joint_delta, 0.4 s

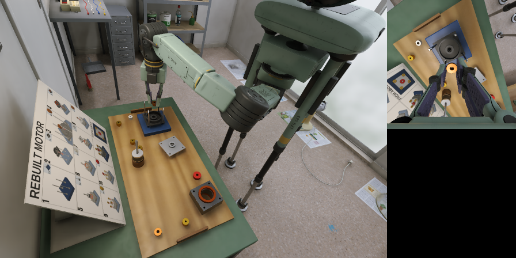R joints -15 107 76 105 69 99 45, 572 -299 163, 0 1 -100, -65 76 1, 19. Torso joints 571. Base. Camera 975 207 646, -58 -42 -69, -68 72 14

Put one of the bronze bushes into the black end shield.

R519465549534547452487493 B500500500
